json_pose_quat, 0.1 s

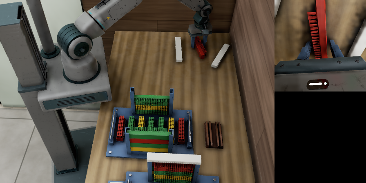R 665 207 818, 0 0 -100, -100 -1 0, 52. Base. Camera 166 -1020 1928, 8 65 -75, 98 -18 -4
{"arm": {"position": [0.665, 0.207, 0.818], "rotation": [0.001, 0.711, -0.703, -0.001], "gripper": 0.052}, "base": [0.000, 0.000, 0.000]}

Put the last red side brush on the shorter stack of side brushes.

{"arm": {"gripper": 0.012}}
